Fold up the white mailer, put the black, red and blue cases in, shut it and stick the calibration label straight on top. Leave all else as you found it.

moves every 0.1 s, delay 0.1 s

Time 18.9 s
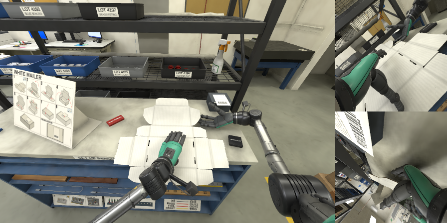C539 R551607384409467526473593524096t515488623i521602625m504606625r487607622l472604602e583593281 L514626330517589542466546418096t515536606i521371607m504370608r487369605l470376585e427607243 E492536

R464499501
R468499501e491505497
R474500501 L500499500
R486500500 L500495500
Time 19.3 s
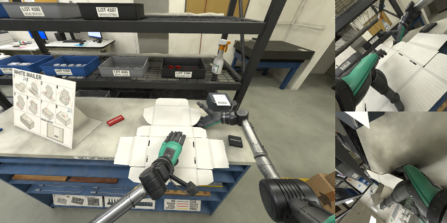C539 R538606384409467526473593524096t515488623i521602625m504606625r487607622l472604602e578596280 L514626330517589542466546418096t515536606i521371607m504370608r487369605l470376585e427607243 E492536

L500490500
L501486499
L502487495499500501500
L505498482494498502500
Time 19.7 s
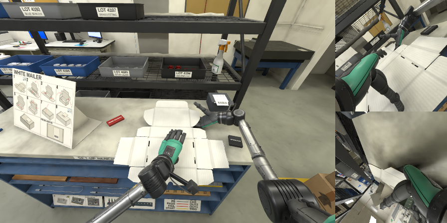C539 R535607384409467526473593524096t515488623i521602625m504606625r487607622l472604602e577597279 L514622330517589543466546418096t515536607i521371607m504370608r487369605l470376585e427606244 E492536

L508511470489495504500
L509520464487494505500
R500499500 L509523467488495505500
L506525478492497503500e508504491
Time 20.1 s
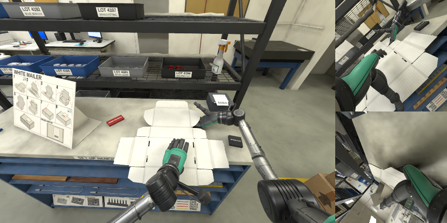C539 R535607384410467526472593524096t515488623i521602625m504606625r487607622l472604602e577597279 L517627318510595530470532410096t515536607i521371607m504370608r487369605l470376585e432608241 E492536

L503527490e502502494
L500525498e499501496
L500521499499500500500e499501496
L500520499e499500497
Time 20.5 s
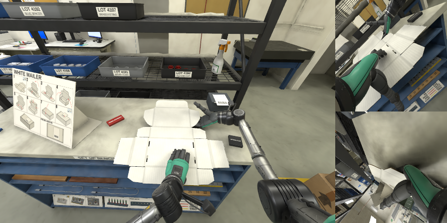C539 R535606384409467526473593524096t515488623i521602625m504606625r487607622l472605602e577597279 L518636314508596526471527408096t515536607i521371607m504369607r487369604l470376585e433610238 E492536

L499522500
L499520501m501505505
Li500504503m502507506
Li500506505m502510508r501504503
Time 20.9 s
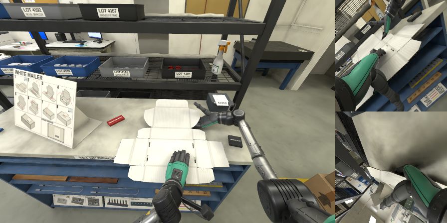C539 R535606385409466526472593525096t515488623i521602625m504606625r487607622l472605602e577597280 L519639315509595531471532410096t515536607i521366603m503363603r487366602l470376585e433610237 E492536

Li500507506m502511508
Rl499498501 Li500508506m502513508r501505504
R500499498503500499500 Li500509507m502514509r501505504
R498496492508498498500 Li500510507m502515510r501505504
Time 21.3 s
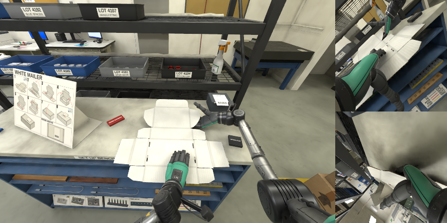C539 R535606385409466526472593525096t515488623i521602625m504606625r487607622l472605602e577597280 L519639315510594532472533410096t515536607i521366604m503364604r487367603l470376585e433610236 E492536

R497493485513497497500l500497502 Li500510507m503515510r501505504
R496490481517496496500l500498501 L498514500492500503500i500510506m503516509r501505503
R496490479518495496500l500497502 Li500510507m503516509
R496490479519495497500l499499500 L499515499m503517509
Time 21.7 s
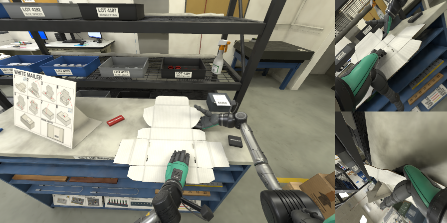C539 R534603378407467515475587543096t515488623i521602625m504606625r487607622l473603603e578600275 L519639315510594532472534410096t515536607i521369606m504366606r488369605l470376585e433610236 E492536

R498492480518495497500
R499493481518495497500l497502499 Li500510506m502517508r500503502
R500494482518495497500 Lm502518508
R501496482519495497500l497502499 Lm503518509
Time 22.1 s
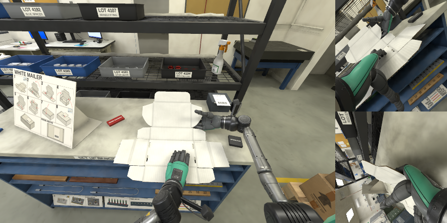C539 R533600369405469500476574563096t515488623i521602625m504606625r487607622l473603603e578603268 L519639315510594532472534410096t515536607i521369606m504367607r488370605l470376585e433610236 E492536

R501498482519495497500i500504498 Lm503519509
R501499482518495496500i500505498 Li499510506r500502502
R502500482518495496500l498501499 Lt500500499m502520509
R502502482518495495500
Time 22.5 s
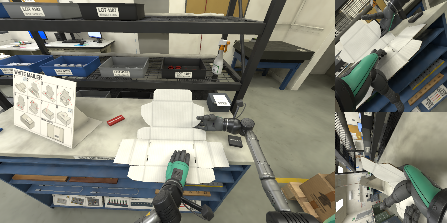C539 R533598361404476486475556579096t515488623i521605625m504606625r487607622l472604603e578605264 L519639315510594532472534410096t515536606i521370606m504367607r488370605l470376585e433610236 E492536

R502503482518495495500i500503499l497502499 Li499510507r500502501
R502504481518496495500 Lm503521510
R501505481518496494500l497503498
R501506481518497494500l498502499 Lm503522510r500501501
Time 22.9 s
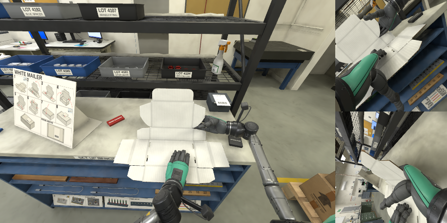C539 R533599354404488475473535590096t515488623i522609623m504606625r487607622l471605602e579606260 L519639315510594533472534410096t515537605i521370607m504367607r488370605l470376585e433610236 E492536

R501508482518497494500i499498501 L498516498t500499501
R501509482518497494500 Lm503523509r499501500
R502510483517497493500i499497501m500500501 Lr499501500
R502511484517498493500i499497501l498500500
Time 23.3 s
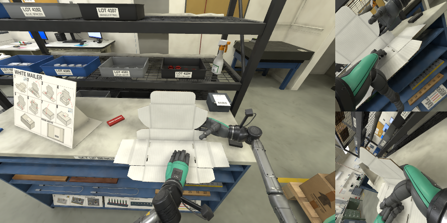C539 R533601346405505471471512595096t515488623i521609623m504607625r487607622l472606601e579608255 L519639315510594532472534410096t515536606i521370607m504368607r487370605l470376585e433610236 E492536

R502513485517498493500i499496501m500499501 Lm503524510r500500501
R502514486517498493500l498499500 Li499511507r500499500
R502511489517496492500i500497501m500499500l499499501
R503512491516494491500l501499501 Lt499500501i499511506m503525509
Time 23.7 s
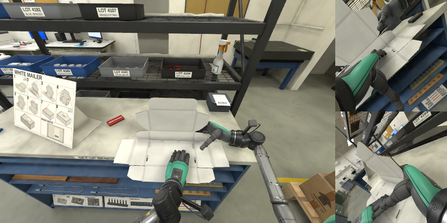C539 R534606340407522471469491595096t515488623i521607623m504607626r487607622l470605602e578609249 L519639315510594533472534410096t515536606i521370607m504368607r487370605l470376585e433610236 E492536

R504511494516492490500
R504511496515492490500i499496502
R504509498514492488500l501500500 Lm503525509
R504508499512491487500m500498500 Li499510506m503526509
